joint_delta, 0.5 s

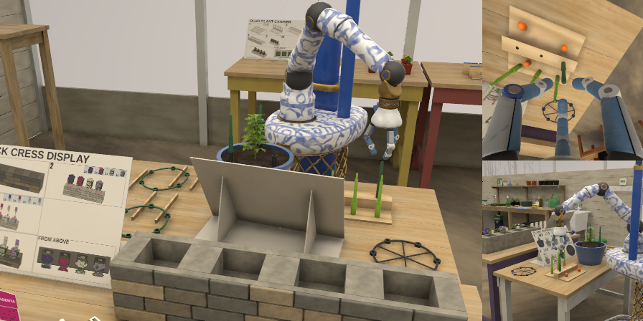R joints -39 37 32 90 -22 59 -23, 306 443 204, 0 0 -100, -18 98 0, 37, tips 0 -26 146, 23 13 147, -23 13 146. Torso joints 483. Base. Camera 1725 886 769, -76 -53 -39, -57 82 0

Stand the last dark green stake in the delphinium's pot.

R498506498504497489503500t500500500i500500500m500500500 B500500500
